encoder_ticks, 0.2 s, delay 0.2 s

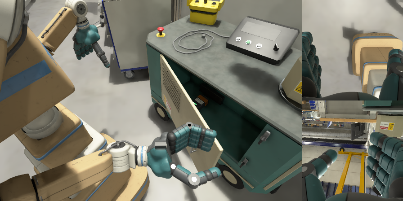R joints -42 2 105 -110 -46 37, 237 -512 785, 60 -80 0, 80 60 0, 69, tips 0 -49 180, 43 46 183, 14 46 183, -14 46 183, -43 46 183. L joints 8 3 108 3 -115 93, 409 242 731, 0 0 -100, 0 -100 0, 156, tips 0 97 180, 43 -93 183, 14 -93 183, -14 -93 183, -43 -93 183. Torso joints 494. Camera -22 -551 1303, 48 45 -75, 62 -78 -7
1575,2074,3242,792,1520,2466,69,0,-49,180,43,46,183,14,46,183,-14,46,183,-43,46,183,2138,2082,3281,2086,744,3111,156,0,97,180,43,-93,183,14,-93,183,-14,-93,183,-43,-93,183,494

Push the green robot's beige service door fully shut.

1580,2073,3241,787,1517,2473,69,0,-49,181,43,46,183,14,46,183,-14,46,183,-43,46,183,2140,2083,3290,2086,742,3112,156,0,97,180,43,-93,183,14,-93,183,-14,-93,183,-43,-93,183,451
